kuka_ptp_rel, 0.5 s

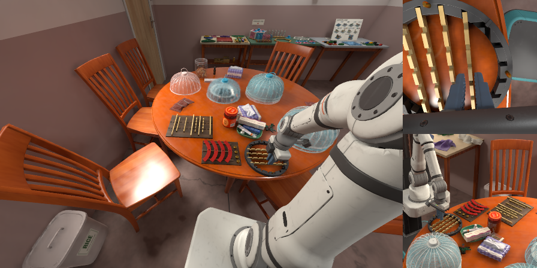R joints 9 9 131 0 40 69, 422 -55 41, 0 0 -100, -98 -22 0, 13. Torso joints 325. Camera 1 171 597, 66 18 -73, 26 -96 0

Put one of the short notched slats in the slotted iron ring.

PTP_REL {A1 -11.58, A2 0.36, A3 -7.49, A4 -0.22, A5 6.94, A6 -6.24}
